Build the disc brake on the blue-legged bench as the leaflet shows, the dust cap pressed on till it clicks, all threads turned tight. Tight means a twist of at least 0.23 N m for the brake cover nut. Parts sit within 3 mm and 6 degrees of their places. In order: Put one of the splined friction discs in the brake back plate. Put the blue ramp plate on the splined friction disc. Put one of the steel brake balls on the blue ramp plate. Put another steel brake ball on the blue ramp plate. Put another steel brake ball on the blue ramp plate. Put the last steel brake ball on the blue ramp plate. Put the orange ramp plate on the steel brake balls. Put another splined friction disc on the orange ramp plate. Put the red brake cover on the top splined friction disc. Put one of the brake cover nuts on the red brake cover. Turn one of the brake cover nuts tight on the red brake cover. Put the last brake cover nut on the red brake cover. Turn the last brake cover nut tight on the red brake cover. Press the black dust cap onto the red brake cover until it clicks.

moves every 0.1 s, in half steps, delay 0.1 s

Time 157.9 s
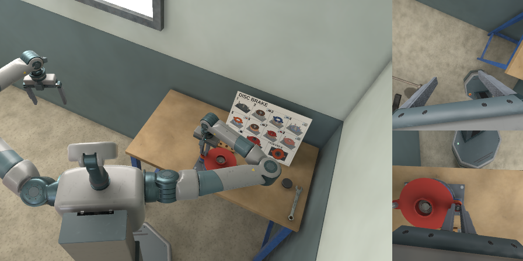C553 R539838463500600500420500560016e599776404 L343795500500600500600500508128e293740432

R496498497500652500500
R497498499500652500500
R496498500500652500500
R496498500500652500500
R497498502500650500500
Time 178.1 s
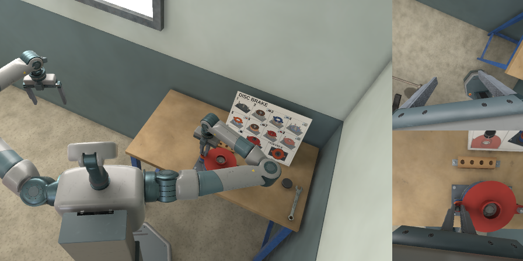C553 R539838463499600500585500447016e599777403 L343795500500600500600500508128e293740432

hold
hold
hold
hold
R499498498500510500500
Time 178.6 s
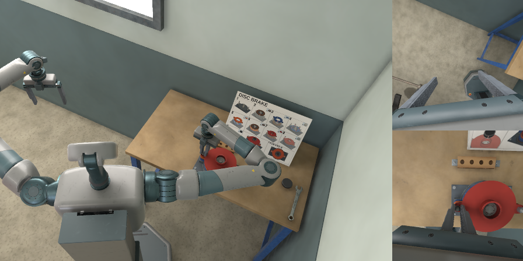C553 R539838463499600500585500447016e599777403 L343795500500600500600500508128e293740432

R499498498500522500500
R499498498500532500500
R499498498500498500500
hold
hold
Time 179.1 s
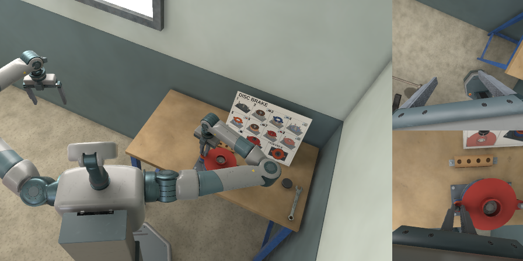C553 R539838463499600500581500441017e599777403 L343795500500600500600500508128e293740432

hold
hold
R499498498500510500500
R499498498500522500500
R499498498500532500500
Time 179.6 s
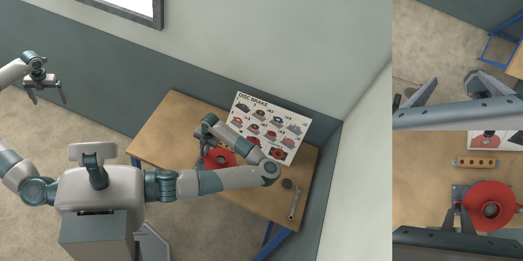C553 R539838463499600500584500446016e599778403 L343795500500600500600500508128e293740432

R499498498500498500500
hold
hold
hold
hold
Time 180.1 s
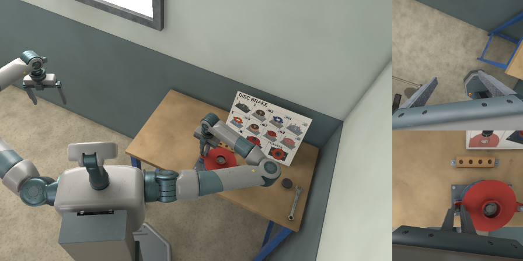C553 R539838463499600500584500446016e599778403 L343795500500600500600500508128e293740432

R499498498500512500500
R499498498500522500500
R499498498500534500500
R499498498500498500500
hold
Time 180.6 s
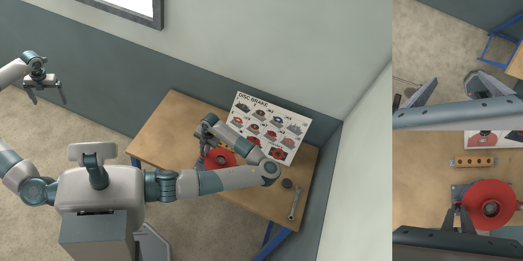C553 R539838463499600499580500439017e599778403 L343795500500600500600500508128e293740432

hold
hold
hold
R499498498500510500500
R499498498500522500500
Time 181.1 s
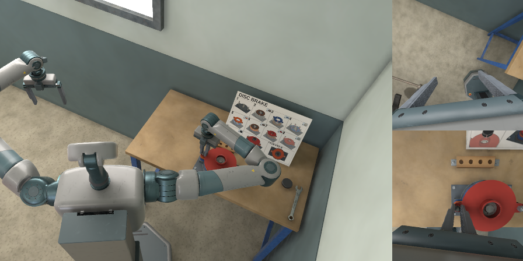C553 R539838463499600499584500445016e599778403 L343795500500600500600500508128e293740432

R499498498500534500500
R499498498500498500500
hold
hold
hold
